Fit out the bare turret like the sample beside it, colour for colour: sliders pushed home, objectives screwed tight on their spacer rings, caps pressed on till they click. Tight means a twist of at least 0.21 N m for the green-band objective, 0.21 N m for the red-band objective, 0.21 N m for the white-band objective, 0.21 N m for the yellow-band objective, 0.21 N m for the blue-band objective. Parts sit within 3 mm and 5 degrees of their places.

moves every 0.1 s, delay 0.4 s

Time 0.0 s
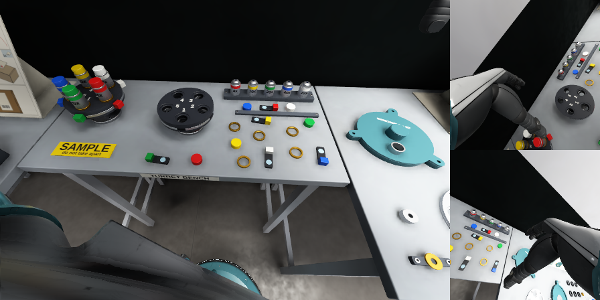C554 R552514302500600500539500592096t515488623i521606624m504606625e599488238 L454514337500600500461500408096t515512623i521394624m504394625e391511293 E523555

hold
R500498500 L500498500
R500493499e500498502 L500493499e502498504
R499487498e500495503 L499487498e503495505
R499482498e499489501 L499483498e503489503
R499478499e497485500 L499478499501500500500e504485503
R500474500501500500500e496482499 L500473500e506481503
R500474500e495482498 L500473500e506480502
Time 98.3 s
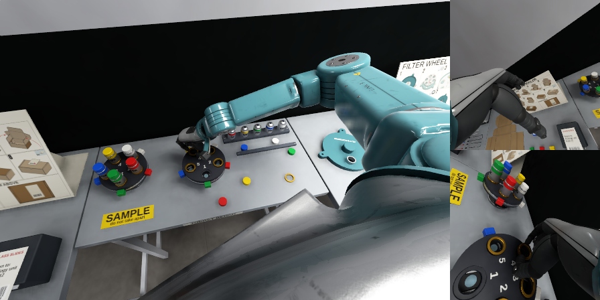C553 R474627334500600500412500547018t518523607i517568608m507545563e565555331 L375516267500600500552500414096t515512623i521394624m504394625e377522200 E469554

R500507501
R500504501t500506497i501492497
R500502500t500502499i500497499
R500502500t500499500i500501500
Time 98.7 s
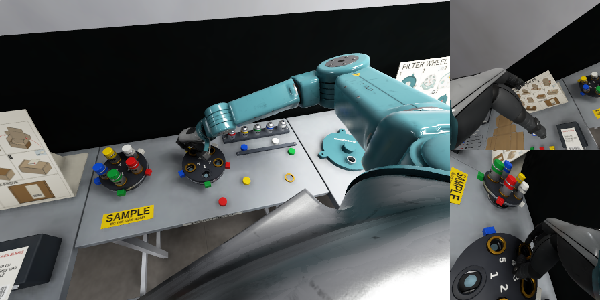C553 R474627334499600500412500547018t517523607i517568608m507545563e565556331 L375515267500600500552500415096t515512623i521394624m504394625e377522201 E469554

R500501500t500498500
Rt500497500i500502500
Rt500497500i500503500
Rt499497500i499505500m500499505
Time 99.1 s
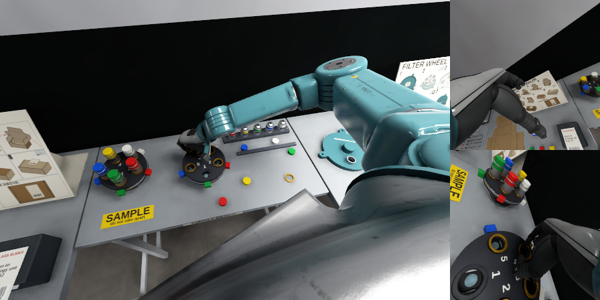C553 R474630334500600500412500547018t517524607i517568608m507545563e565557331 L375516267500600500552500415096t515512623i521394624m504394625e377522200 E469554

Rm500499506
Rt500499500m500500506
R500499500t500499500i500502500m500500504
R500494500t500497500i500504500m500500504
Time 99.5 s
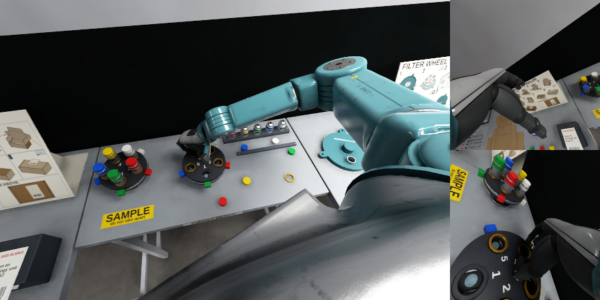C553 R474630334500600500412500547022t517521607i517571608m507545563e565557331 L375515267500600500552500415096t515512623i521394624m504394625e377522200 E469554

R503488499m500500504
R516483497500496500500
R531482495500491499500m500500502
R545489493500487499500
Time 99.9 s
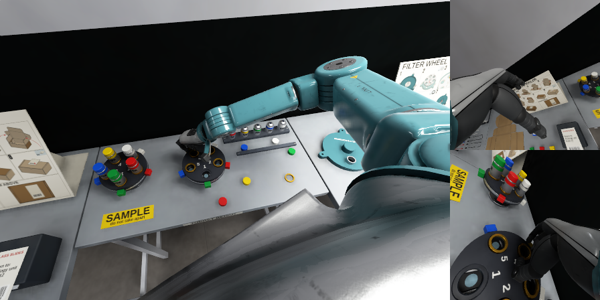C553 R474630334500600500412500547025t516519607i516574608m507544569e565557331 L375516267500600500552500414096t515512623i521394624m504394625e377522200 E469554

R552498491500485500500
R555504491499485500500
R555507491499484500500e544484478
R555509491499484500500
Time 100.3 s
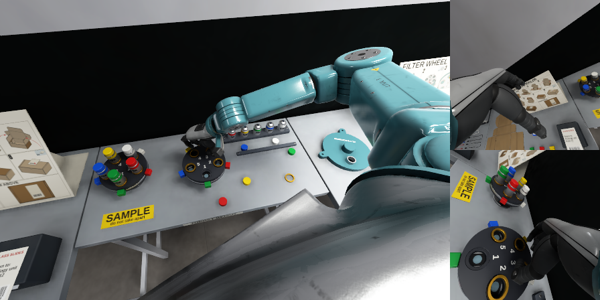C553 R483623333500600500408500539030t516516607i516578608m507544574e573552330 L375516267500600500552500414096t515512623i521394624m504394625e377522200 E469554

R554511491500484499500
R554513491500485499500
R554514491499485500500
R554514491499484500500
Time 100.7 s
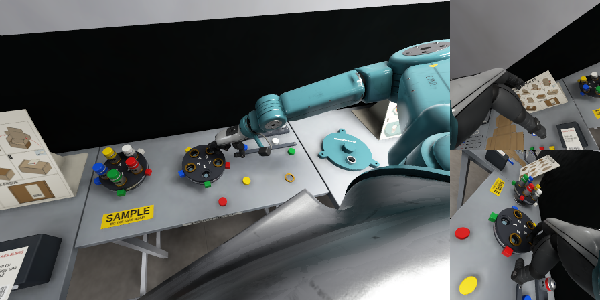C553 R507624329500600500401500516030t516516607i516578608m507544574e594545322 L375515267500600500552500414096t515512623i521394624m504394625e377522200 E469554

R554515491500484500500
R553516491500484500500
R551517491500485499500
R545516492500487499500
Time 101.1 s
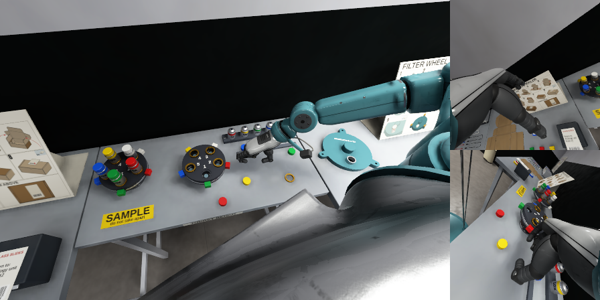C553 R530629325500600500400500494030t516516607i516578608m507544574e609543310 L375515267500600500552500414096t515512623i521394624m504394625e377522201 E469554

R537515494500489500500
R525512496500492500500
R515509498500495499500
R507506499
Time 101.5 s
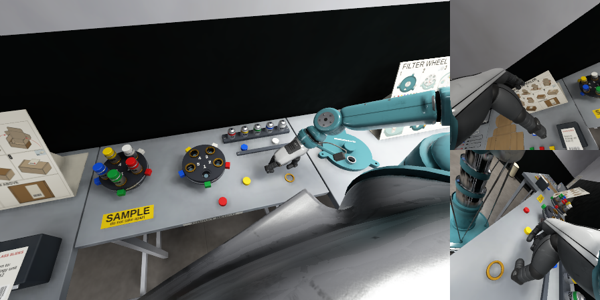C553 R553636321500600500404500473030t516516607i516578608m507544574e617542299 L375515267500600500552500414096t515512623i521394624m504394625e377522201 E469554

R502503500
hold
R500501500
hold
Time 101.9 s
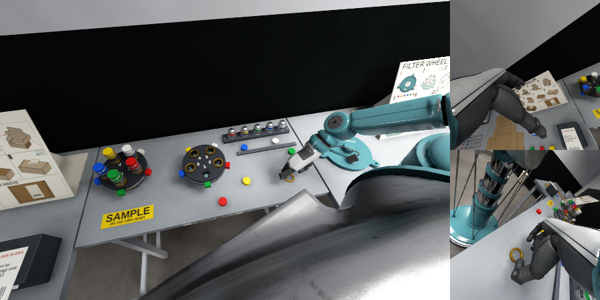C553 R562641319500600500407500463030t516516607i516578608m507544574e618542297 L375515267500600500552500415096t515512623i521394624m504394625e377522201 E469554

R500500500
hold
hold
R500507500
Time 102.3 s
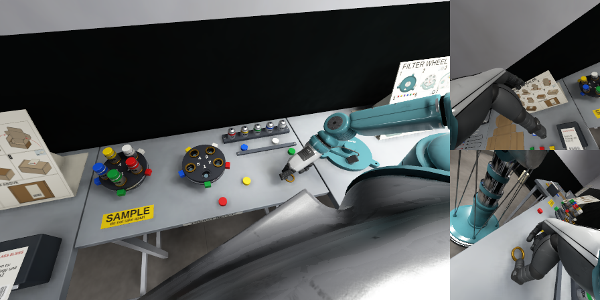C553 R563642319500600500407500463030t516516607i516578608m507544574e618542298 L375515267500600500552500415096t515512623i521394624m504394625e377522201 E469554

R500514500501499500500t500503500i500498500
R500517500t500505500i500496500
R501516501500500500500i500495500
R500510500t501504500i501495500
Ri501495500
Rt501502499i501495500
